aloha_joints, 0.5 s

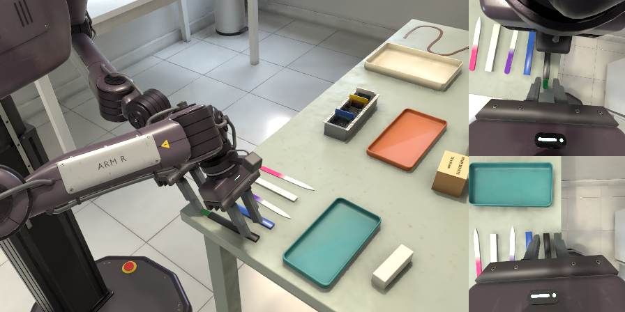R joints 41 -8 -73 67 -55 -74 -51, 445 152 43, 42 -2 -91, -5 -100 0, 28. L joints -41 9 -21 127 27 -53 -9, 328 158 42, 50 -2 -87, -5 -100 0, 24. Torso joints 790. Camera 743 -287 655, -45 62 -64, 83 55 -6
[-0.720, 0.162, -0.372, 2.217, 0.475, -0.921, -0.163, 0.22, 0.722, -0.147, -1.281, 1.161, -0.952, -1.289, -0.892, 0.26, 0.790]

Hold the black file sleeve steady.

[-0.708, 0.134, -0.326, 2.137, 0.376, -0.873, -0.093, 0.22, 0.755, -0.147, -1.376, 1.106, -0.854, -1.202, -0.914, 0.26, 0.790]
